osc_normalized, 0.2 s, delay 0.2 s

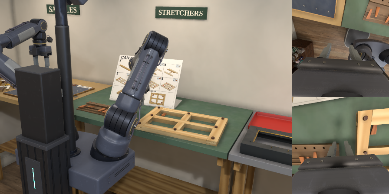R 447 -62 61, 15 1 -99, 9 -100 0, 26. L 202 398 240, 0 0 -100, 12 -99 0, 59. Base. Camera -840 -816 560, 83 46 -30, 49 -87 2

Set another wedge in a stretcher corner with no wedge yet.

[-0.074, 0.328, -0.002, 0.009, 0.033, 0.015, 0.53, 0.000, 0.000, 0.000, 0.000, 0.000, 0.000, -0.07, 0.000, 0.000, 0.000]
